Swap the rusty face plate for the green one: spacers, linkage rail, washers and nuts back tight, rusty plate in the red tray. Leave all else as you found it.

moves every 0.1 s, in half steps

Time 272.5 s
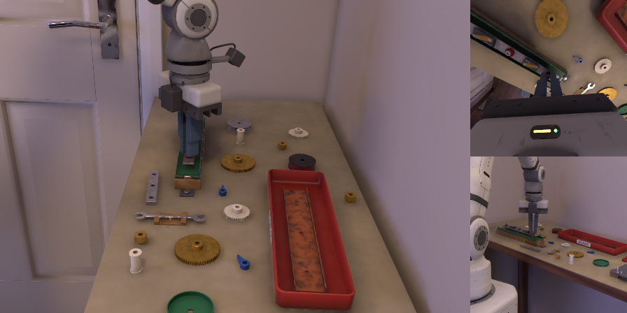C528 R483599440500600499565499424007e419481411

R500500500501614498500
R500500500501616498500
R500500500500616500500
R500500500502614501500
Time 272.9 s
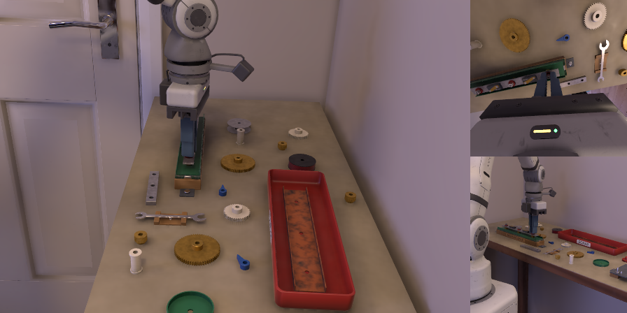C528 R483599440500600499478499403007e419481411

R500500500502614501500
R500500500500614500500
R500500500500614500500
R500500500500614500500
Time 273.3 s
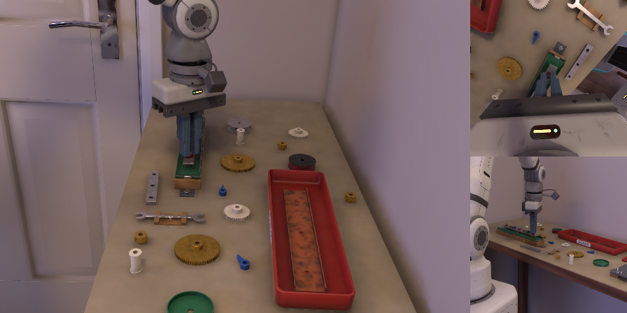C528 R483599440500600500413500450007e419481411

R500500500500616500500
R500500500500616500500
R500500500500614500500
R500500500500614500500
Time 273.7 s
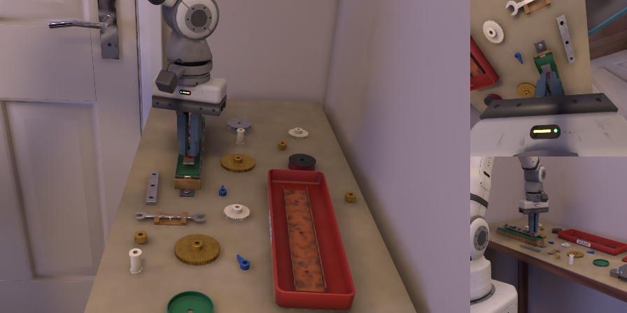C528 R483599440500600500405500531007e419481411

R500500500498614499500
R500500500498608499500
R500500500500570500500
hold
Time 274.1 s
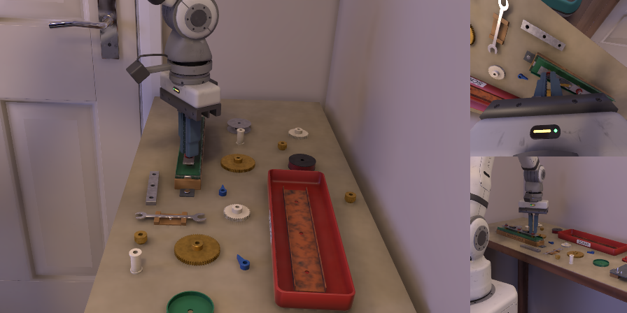C528 R483599440500600500440500580007e419481411

R500500500500504500500
hold
hold
R500500500500494500510
R500500500500484500506
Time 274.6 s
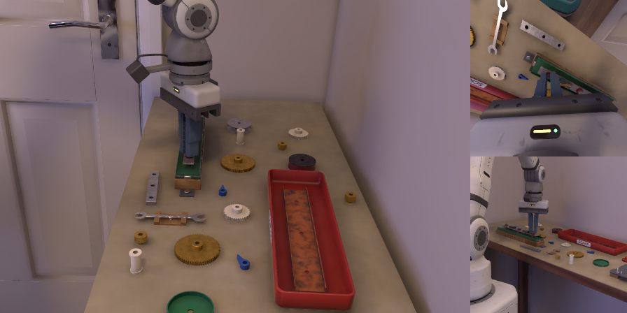C528 R483599440500600500439500579007e419481411

R500500500500462500500
R500500500500438500500
R500498500500412500500
R500498500500396500500
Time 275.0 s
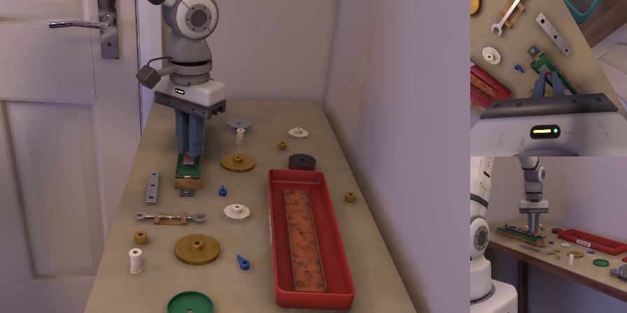C528 R484599440500600499412500548013e419481411

R500500500500388500500
R500500500500384500500
R498500499500384500500
R498500499500384500500
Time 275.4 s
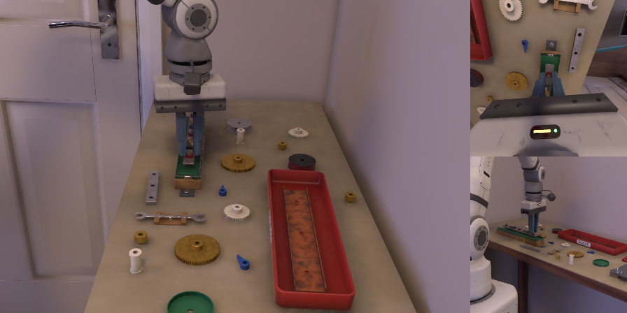C528 R483599440500600499405500468013e419481411

R500500500500384500500
R502500501500384500500
R500498500500384500500
R500498500500384500500
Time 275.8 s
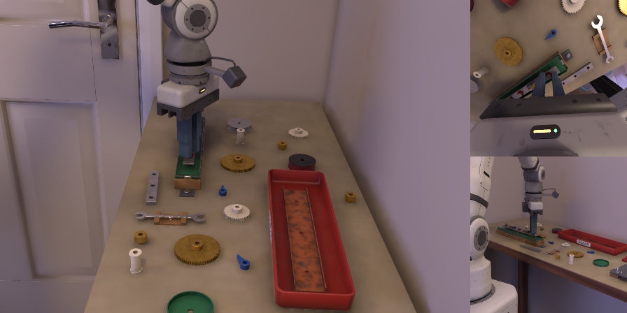C528 R484599440500600500461500408013e419481411

R500500500499386502500
R500500500499386502500
R500500500500384500500
R498500499500384500500
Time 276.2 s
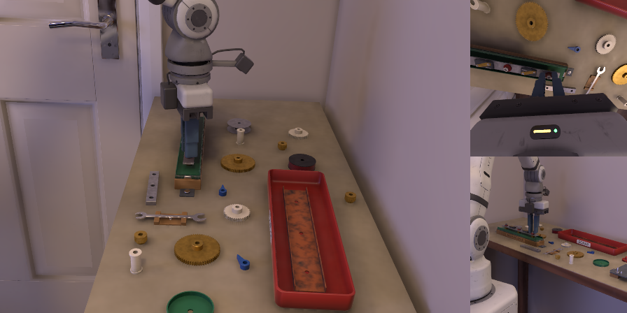C528 R484599440500600500542500409013e419481411

R498500499500384500500
R500500500500384500500
R500498500500384500500
R500500500500384500500
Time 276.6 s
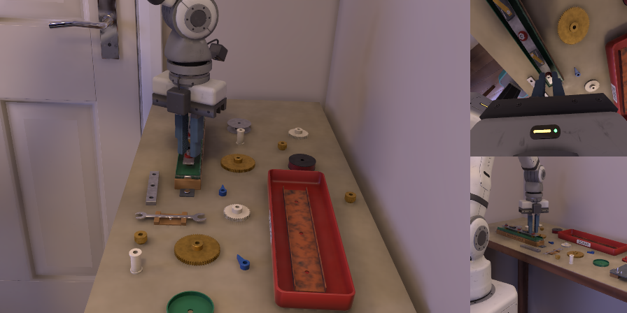C528 R483599440500600500595500470013e419481411

R500500500500384500500
R500500500500386500500
R500498500500386500500
R500500500500384500500
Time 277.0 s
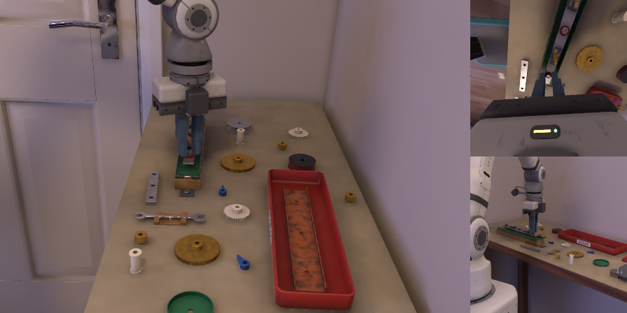C528 R483599440500600500586500550013e419481411

R500500500500384500500
R500500500500392500500
R500500500500430500500
hold
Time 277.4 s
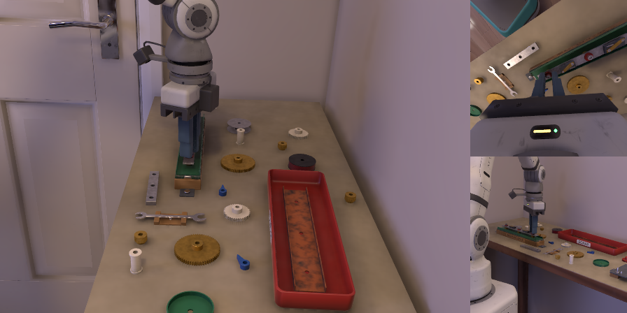C528 R484599440500600500535501594013e419481411

hold
hold
R500498500501500498487
hold
R498500499500500500500
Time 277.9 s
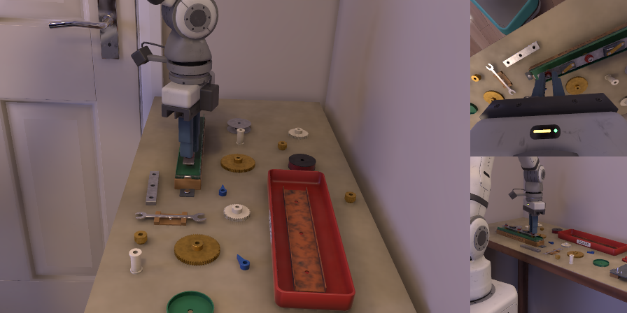C528 R484599440500600500531500595013e419481411

hold
R500500500
hold
R500500500500524500500
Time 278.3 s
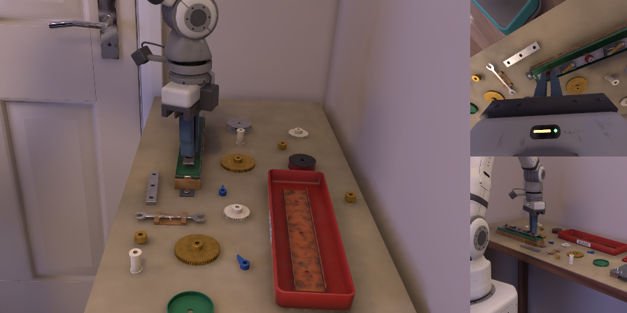C528 R484599440500600500531500595007e419481411

R500500500500568500500
R500500500500602500500
R500500500500612500500
R500500500500614500500
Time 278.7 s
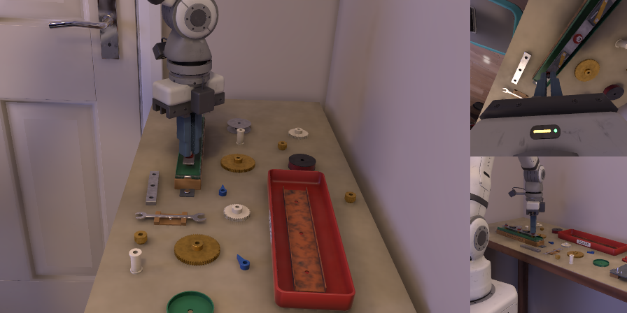C528 R484599440500600500580500560007e419481411

R500500500500614500500
R500500500500614500500
R500500500501614498500
R500500500501614498500
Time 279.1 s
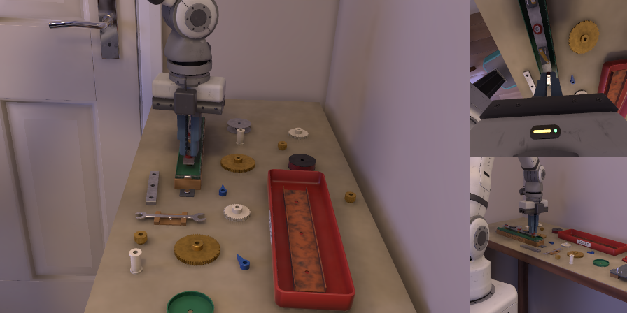C528 R483599440500600500598500481007e419481411

R500500500500614500500
R500500500502614501500
R500500500502614501500
R500500500500614500500
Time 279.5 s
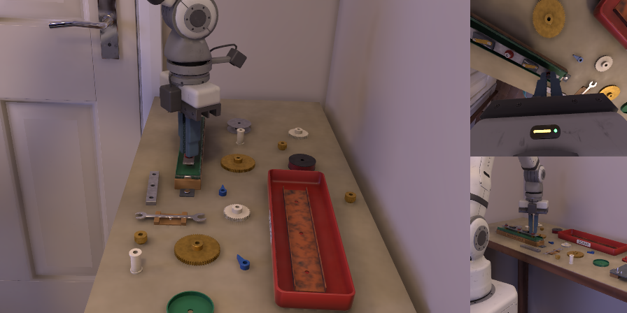C528 R483599440500600500553500415007e419481411

R500500500500614500500
R500500500500614500500
R500500500500614500500
R500500500500612500500
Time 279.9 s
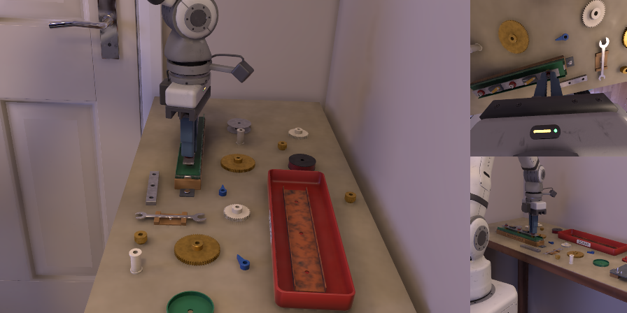C528 R483599440500600499474499404007e419481411

R500500500501614498500
R500500500501602498500
R500500500500580500500
R500500500502562501500
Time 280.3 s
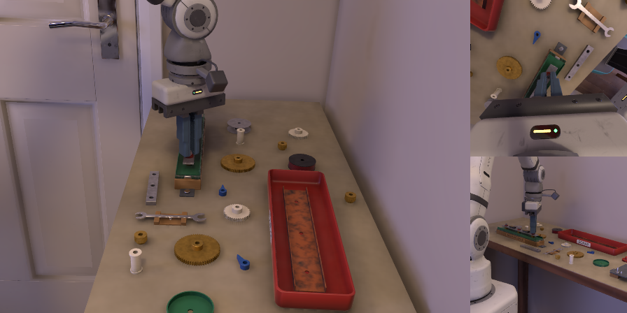C528 R483599440500600499417500444007e419481411

R500500500500556500500
R500500500500548500500
R500500500500534500500
R500500500500484500500
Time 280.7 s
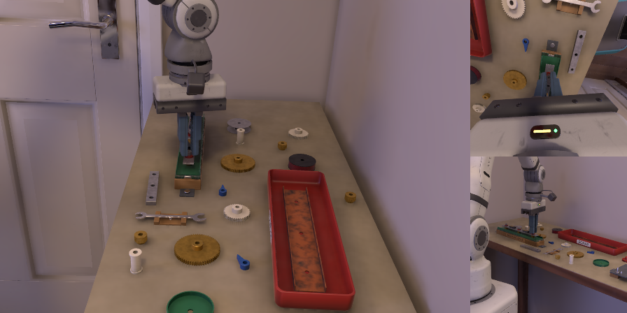C528 R483599440500600500403500475007e419481411

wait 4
R500500500500500500513
hold
hold
hold
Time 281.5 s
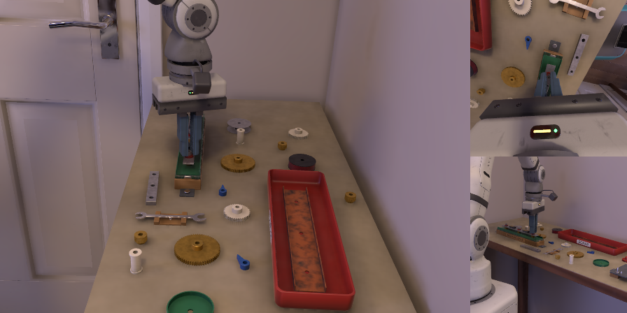C528 R483599440500600499407500463007e419481411

hold
hold
hold
hold
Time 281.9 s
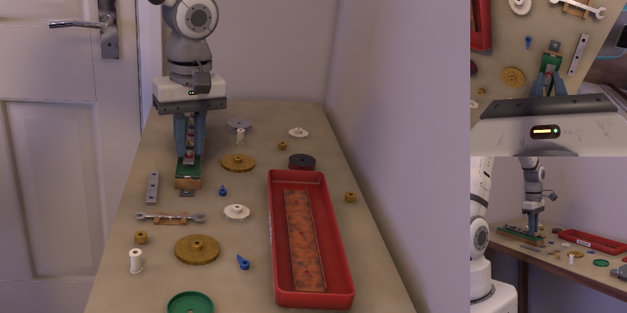C528 R484599440500600499407500463020e419481411

R500492500500498500500
R500480500500496500500
R499474487501482498500
R495476466501458498500
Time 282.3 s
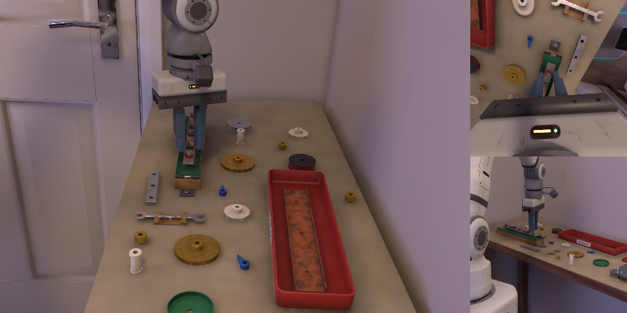C528 R484596440500600499408500461020e417480410

R491484440500438500500
R490492418500424500500
R489498405500416500500
R488500400500414500500
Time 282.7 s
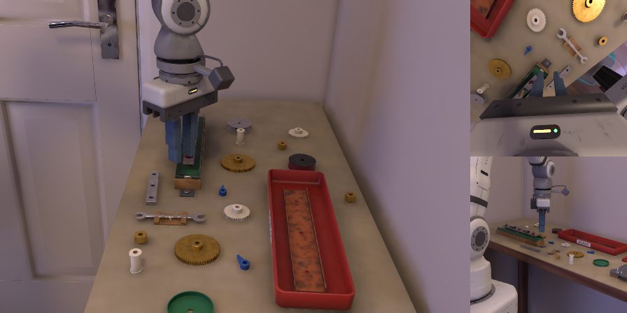C528 R482594426501600500435501424020e412477403

R489504410500418500500
R491514425497424501500
R494522449497436501500
R497526475498454499500
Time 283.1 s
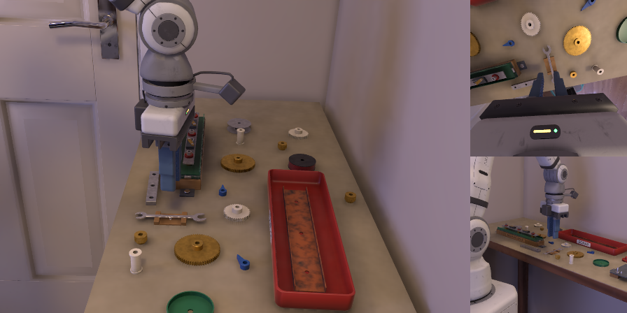C528 R479596408500600500492500400020e411476398

R498520492500474500500
R498512499
R500504500
hold
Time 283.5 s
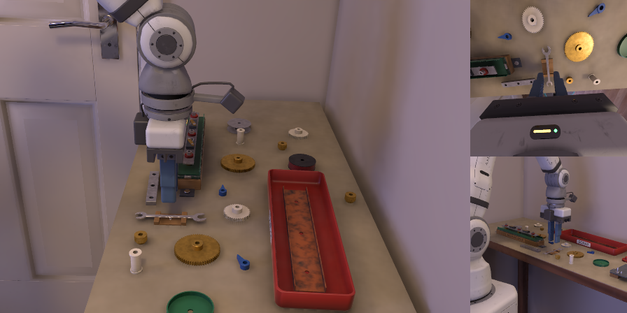C528 R479599407500600501503501400020e413477398

hold
R500498500500498500500
hold
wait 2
R499510502
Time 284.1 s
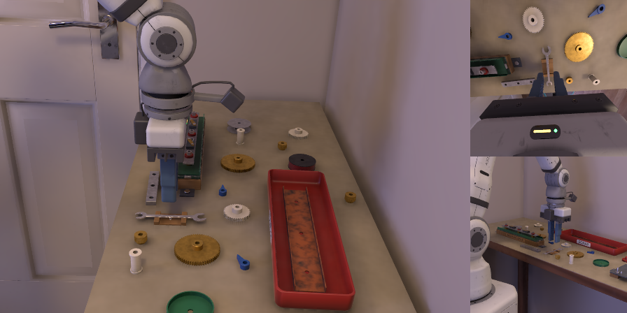C528 R479599407500600501504501400020e413477398

R499522502
R499536502
R499542502
R499538502
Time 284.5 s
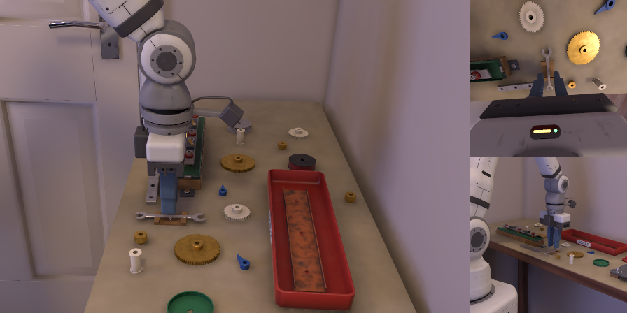C528 R479604407500600501504501400020e417479399

R500526500
R498514499
hold
R500500500
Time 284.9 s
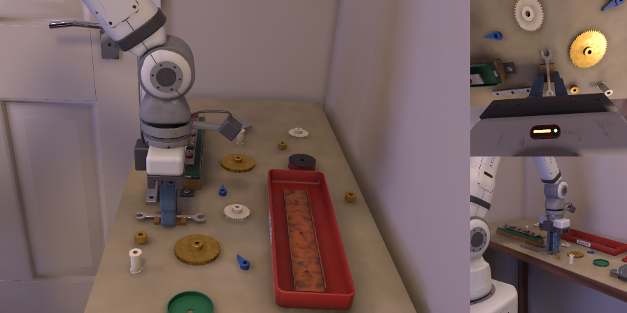C528 R479609407500600501504501400020e420480399

hold
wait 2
R500500500498500499480
hold
R500498500500500500500
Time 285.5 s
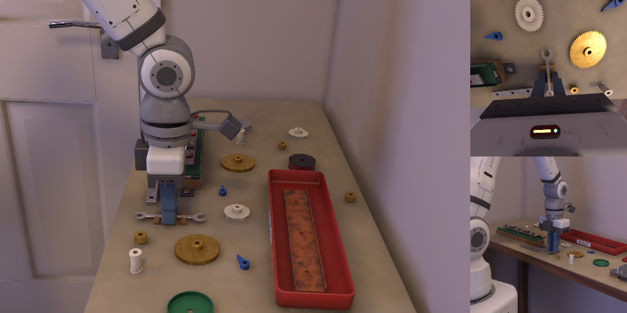C528 R479609407500600500504500400010e420480399

R500498500
hold
hold
R500494500
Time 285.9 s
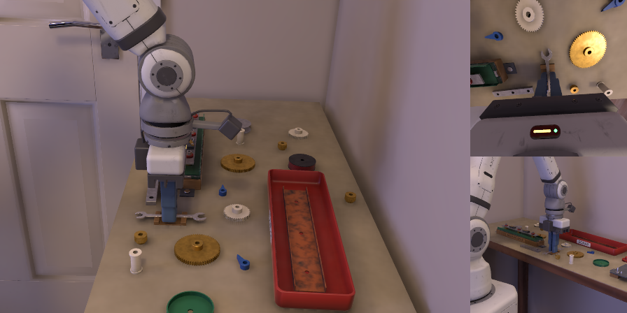C528 R479609407500600500504500400006e420480399

R500480500
R500458500500482500500
R499436502500452500500
R498432515501424498500
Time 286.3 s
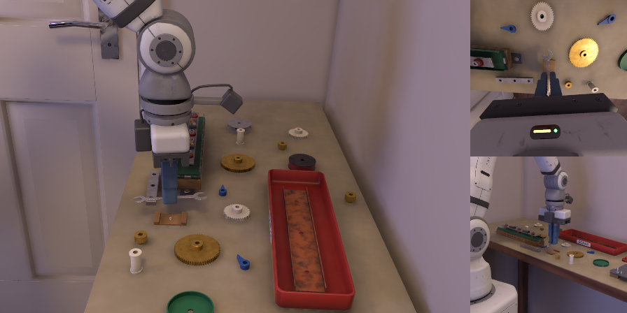C528 R479599407500600500527500404006e414477398

R498444541502406497500
R498466570505398496500
R496484592505396496500
R496496604507394497500
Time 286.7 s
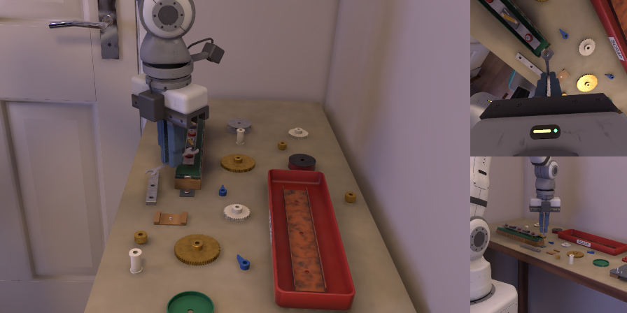C528 R478593423502600504584501446006e408476401

R494500607507394500500
R494502607509396501500
R492500606509398501500
R493506590506408502500
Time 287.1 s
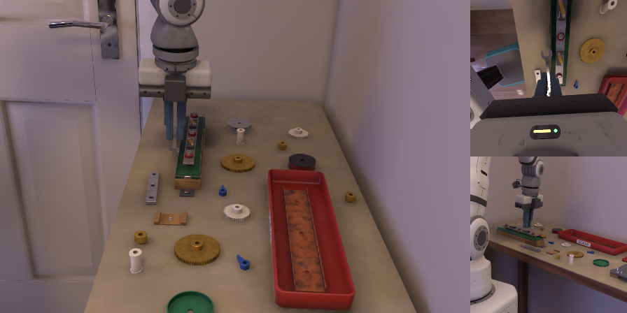C528 R477593445496600508598502519006e412478408

R494514565505424503500
R498522537503448502500
R499522513502476501500
R499516502501494498500
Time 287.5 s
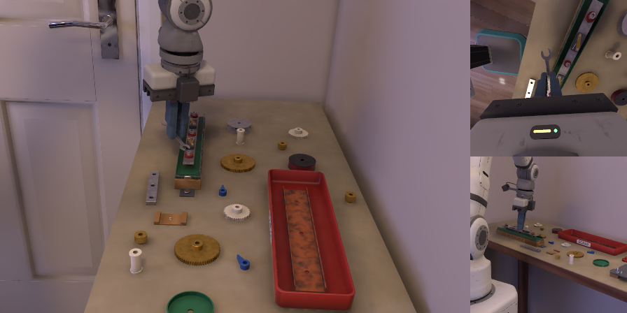C528 R476597452492599508588503548006e417480413

R500508500
R500502500500500500500
hold
hold
hold
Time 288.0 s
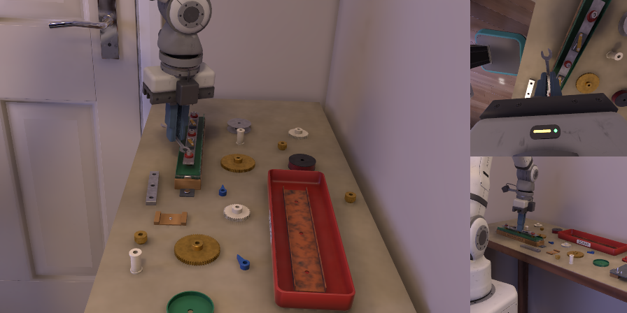C528 R476598452492599508588503548006e418481414

R501500498500498500500
R500500496500494500500
R499500494500492500500
R500498496
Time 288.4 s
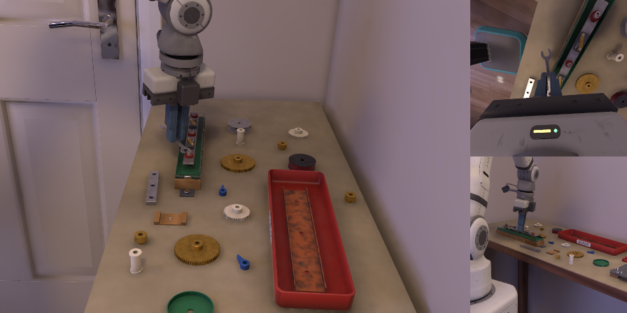C528 R476598451492599508586503551006e418481413

R503498499500502500500
R506500502500510500500
R508500503500516500500
R511500505500522500500
